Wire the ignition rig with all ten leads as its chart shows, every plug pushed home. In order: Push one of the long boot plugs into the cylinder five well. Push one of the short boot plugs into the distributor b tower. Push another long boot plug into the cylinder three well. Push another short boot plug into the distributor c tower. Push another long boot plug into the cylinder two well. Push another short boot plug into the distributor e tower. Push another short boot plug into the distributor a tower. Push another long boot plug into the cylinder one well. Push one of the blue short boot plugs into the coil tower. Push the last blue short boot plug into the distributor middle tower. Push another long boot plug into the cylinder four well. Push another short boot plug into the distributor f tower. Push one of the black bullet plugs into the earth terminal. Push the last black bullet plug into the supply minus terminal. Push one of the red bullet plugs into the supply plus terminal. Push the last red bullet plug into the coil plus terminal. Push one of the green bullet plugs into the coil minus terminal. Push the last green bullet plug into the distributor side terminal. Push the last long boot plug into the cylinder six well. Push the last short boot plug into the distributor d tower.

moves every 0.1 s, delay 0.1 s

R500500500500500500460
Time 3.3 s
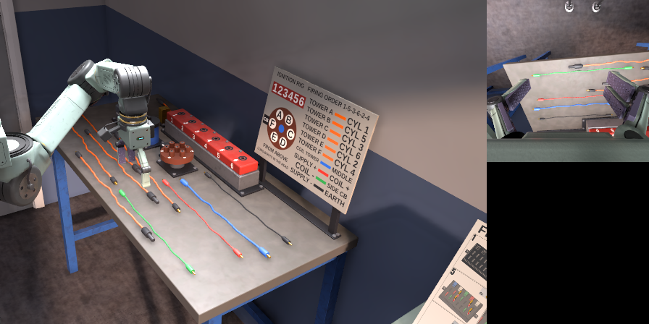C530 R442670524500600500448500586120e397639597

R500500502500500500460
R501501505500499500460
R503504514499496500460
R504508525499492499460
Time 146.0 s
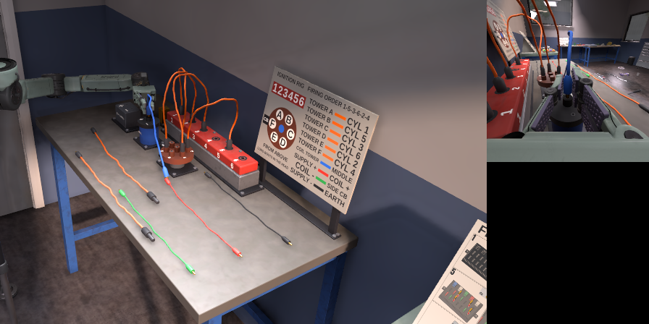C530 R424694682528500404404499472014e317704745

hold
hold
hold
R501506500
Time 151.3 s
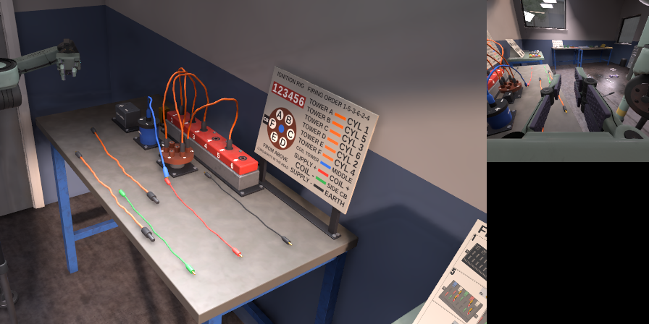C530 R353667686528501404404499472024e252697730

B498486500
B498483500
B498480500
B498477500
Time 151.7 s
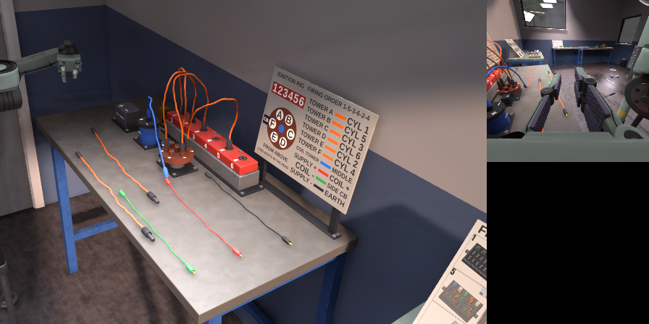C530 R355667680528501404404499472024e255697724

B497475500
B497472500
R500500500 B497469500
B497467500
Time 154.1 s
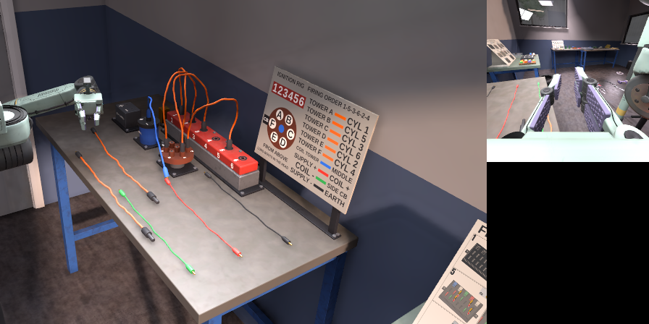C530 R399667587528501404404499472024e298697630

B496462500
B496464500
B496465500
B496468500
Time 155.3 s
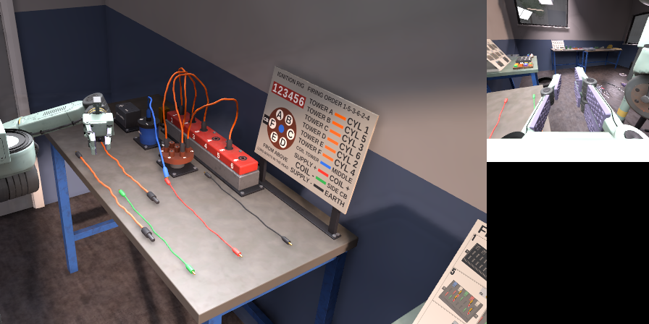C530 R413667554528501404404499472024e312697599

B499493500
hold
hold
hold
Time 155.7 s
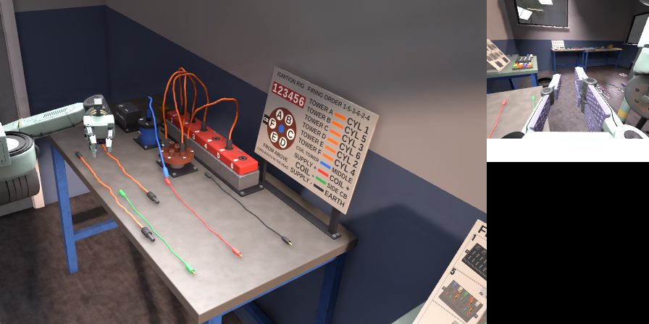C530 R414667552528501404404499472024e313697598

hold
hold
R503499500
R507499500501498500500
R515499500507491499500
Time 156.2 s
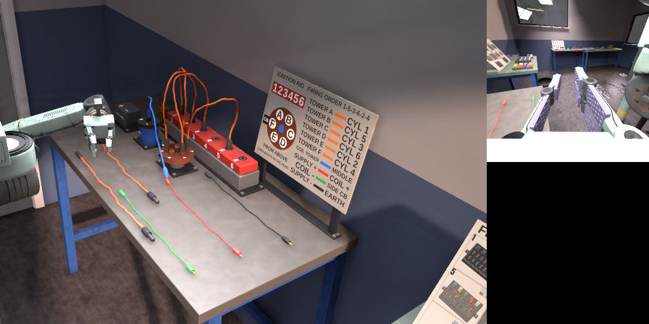C530 R415667552528501404404499472024e314697598

R522499500513483499500
R529499501515477499500e481467492
R536500502515474498500
R541501505513473498500
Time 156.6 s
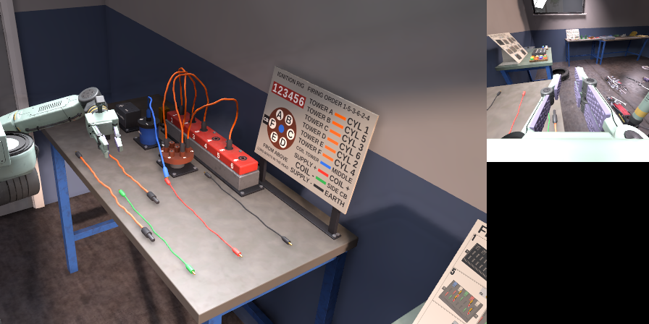C530 R425667553551516416414506449024e308685596

R543502508510474498500
R545502513505474498500e497463496
R544503517500476497500e503468499
R542504522494477496500e506478502
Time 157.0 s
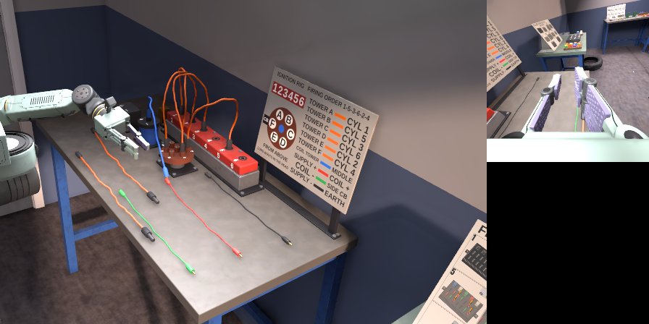C530 R443668557577523441437515424024e308671596

R539505527488478496500
R534505531483478496500
R529505534480479496500
R524505535477479497500
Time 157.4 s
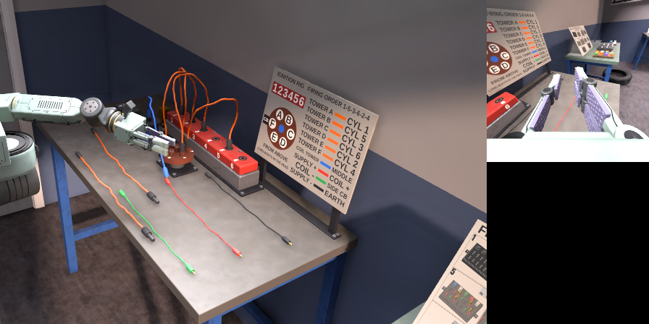C530 R459669568593510464464502407024e312669599

R520506536475479497500
R514507534476479498500
R511508532477478500500
R508509530478477502500
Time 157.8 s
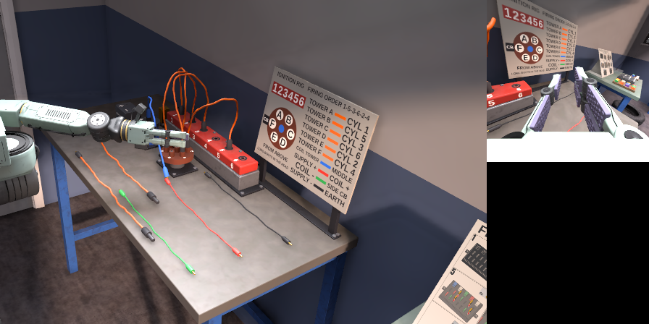C530 R466672583600498491491471405024e316669601

R505511528480477504500
R502512526484476506500e520458500
R500513523487474509500e526453500
R498514520491473512500e533459502
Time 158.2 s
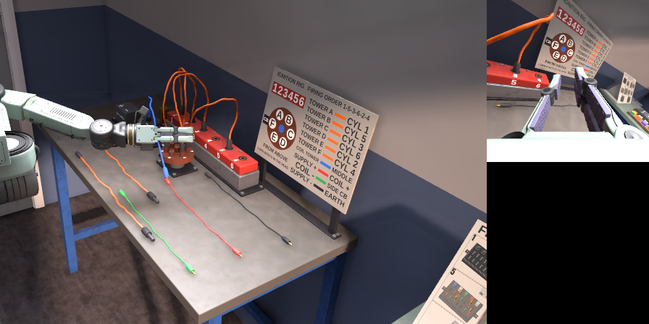C530 R468676594597505524523448418024e324654602

R496515516494474514500e538475506
R495517512497475514500e543488511
R494519509498475515500e551496514
R492519506499476515500e556505515
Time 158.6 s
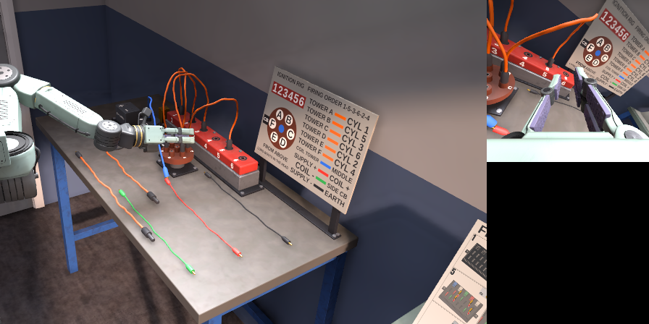C530 R466682601580524555559449437024e340648606

R491519503498476514500e559511514
R491521501497475513500e563507509
R491522500496474512500e565500501
R490522499494471510500e564492495
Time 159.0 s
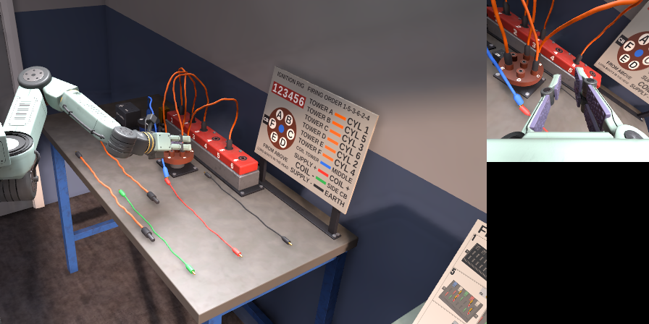C530 R462690602551539576584461464024e364650610

R488524498493471508500e559497492
R483532496495475507500e546499492
R478541496496482505500e528503495
R477546498498490502500e515500496
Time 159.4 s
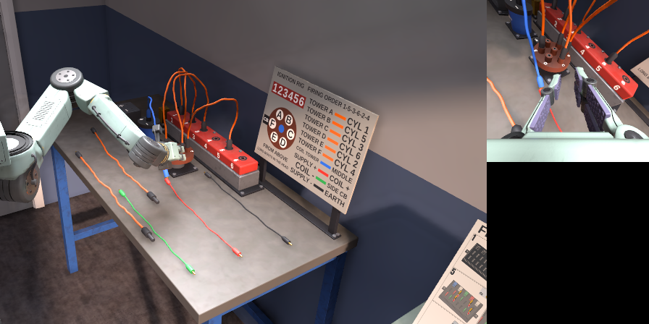C530 R457702601517550585595469499024e382650608

R479544500e506500498
R485536503e501503501
R492524505
R497514506
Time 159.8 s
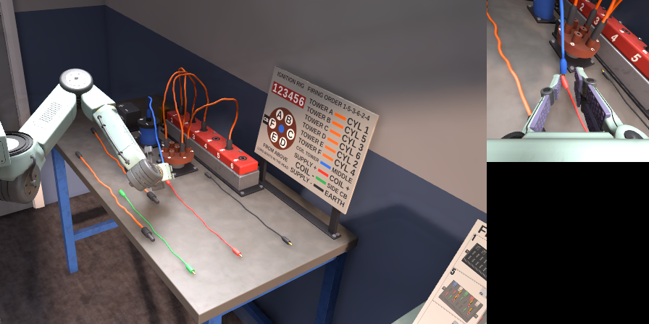C530 R449719601512550586595469505024e384651608

R499507505
R500503502
hold
hold
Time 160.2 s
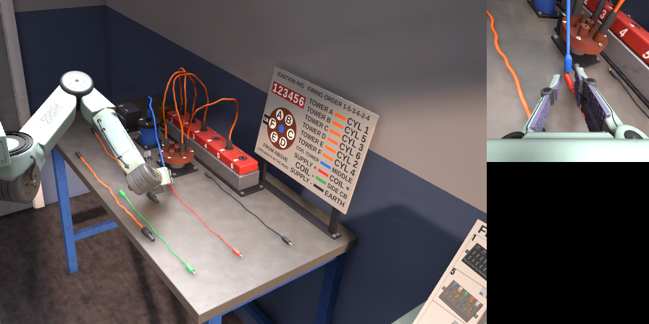C530 R449721603512551585595469505024e383652608

hold
hold
R499498506501503501500
R497496512502505502500
R496494517503506502500
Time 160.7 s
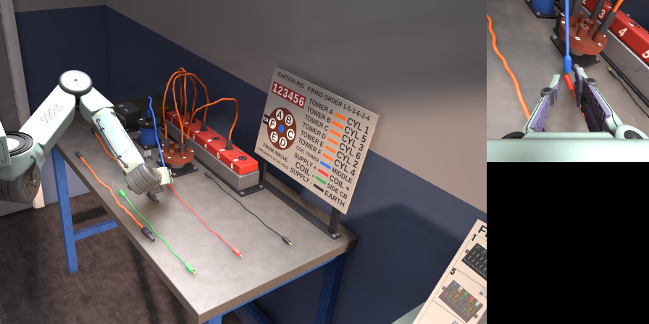C530 R448721605514550586596471501024e380650608

R498495518502505501500
R500498518501504501500
R501501516
R501502512
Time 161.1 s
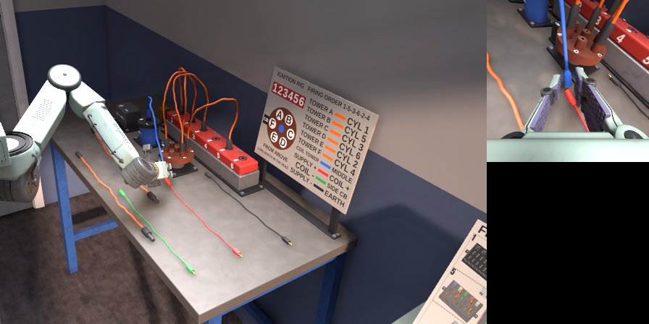C530 R448720612518548586596472495024e373647608

R501502507
hold
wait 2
R500500500500500500476
hold
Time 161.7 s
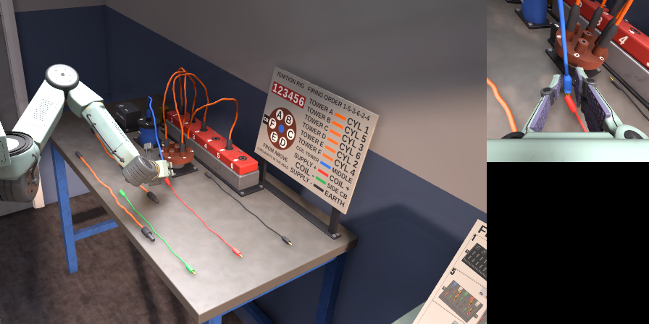C530 R448720614518548586596472495024e372648609

hold
hold
hold
hold
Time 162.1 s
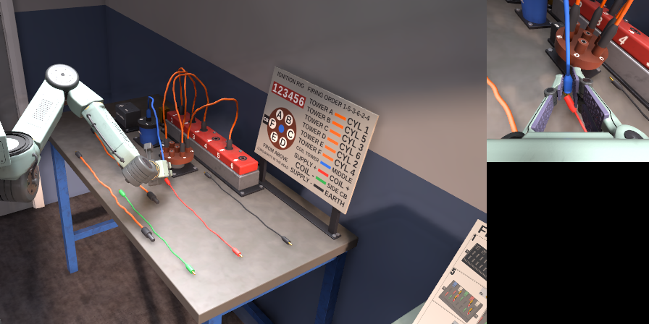C530 R448720614518548586596472495015e372648609

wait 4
R500500500500500500510
R500500500500500500506
hold
hold
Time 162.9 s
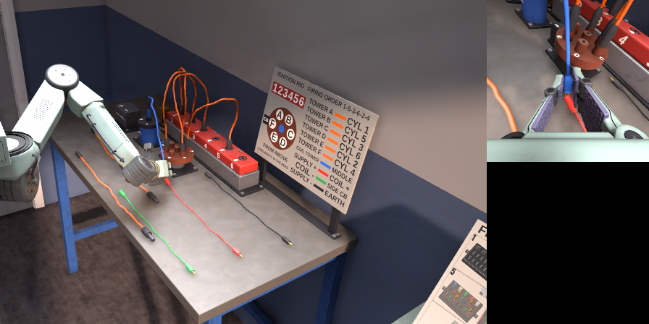C530 R448720614518548586596472495015e372648609

hold
hold
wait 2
R499499500
R499498500
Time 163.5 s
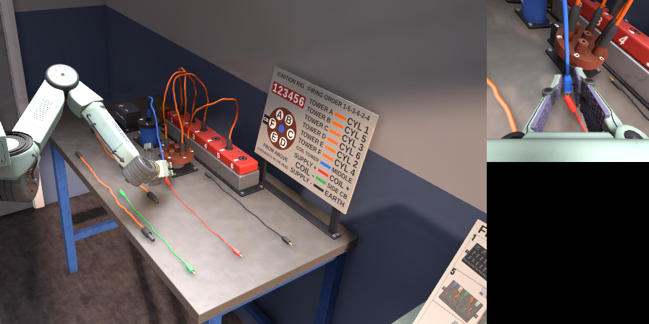C530 R448720614518548586596472495021e372648609

hold
R500499499
hold
hold
R500500500500500500479
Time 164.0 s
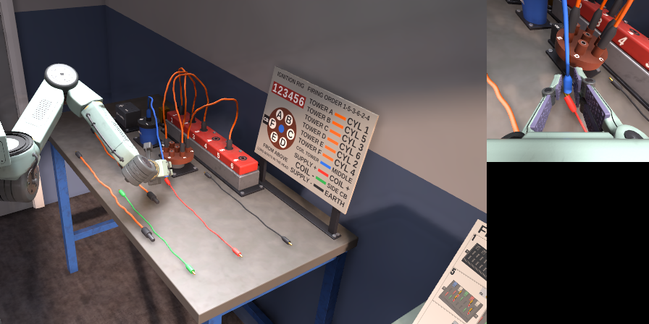C530 R448720614518548586596472495021e372647608

hold
hold
hold
hold
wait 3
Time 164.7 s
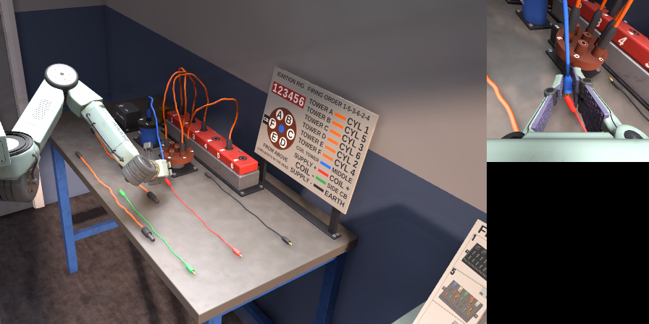C530 R448720614518548586596472495015e372647608

hold
hold
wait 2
R500497499
R499493497
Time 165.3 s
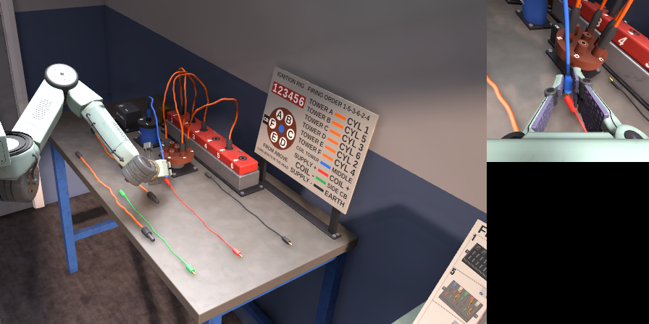C530 R448720614518548586596472495015e372647608

R498484494e494502501
R498474492501500500500e490501502
R498458495503501500500
R499446502506503501500e479482494
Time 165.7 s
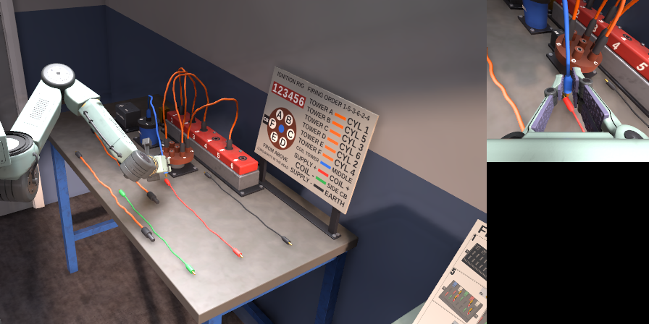C530 R447711611519548586596472495015e368645608

R503444513512506502500e477487495
R509450525518509504500e478499500
R518462533522510505500e487512505
R520475533523510507500e493520508
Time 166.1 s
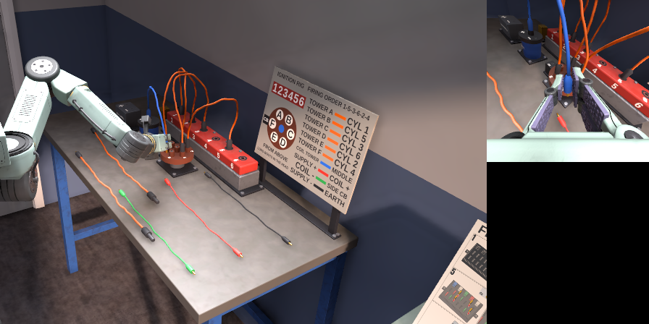C530 R449689618525533591596479481015e359644607

R506498511521511508500e493515506
R491516489518513508500e488517506
R491527492511510506500e490519506
R501530513504504504500
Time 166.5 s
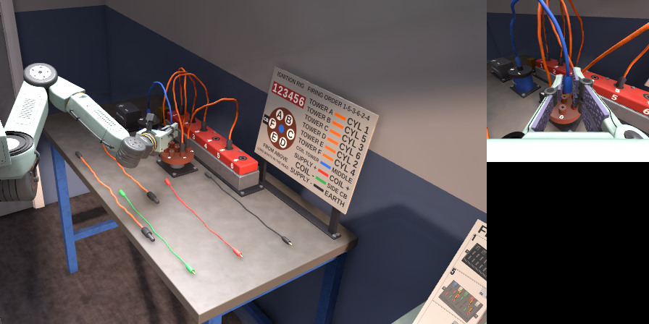C530 R450690620538511592592497462015e355651610

R510524526
R512513526
R509505520
R506502514
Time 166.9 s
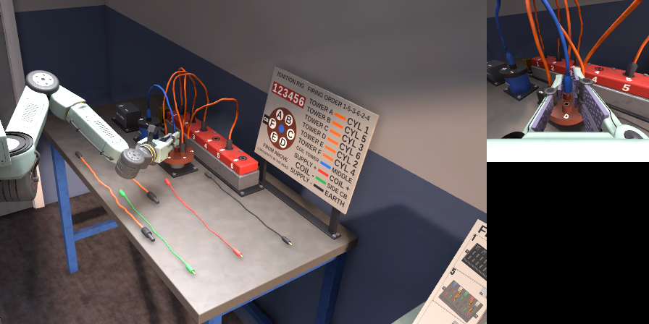C530 R454698630539510592592500461015e356655611

R503501508
R502501505
hold
hold
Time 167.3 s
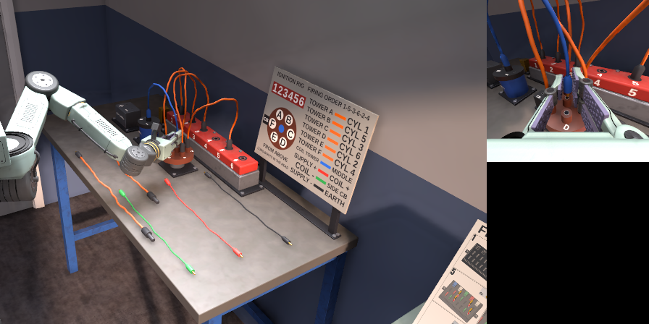C530 R455698634539511591592500461015e355655611

hold
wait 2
R499502500
R499503501
R499505501
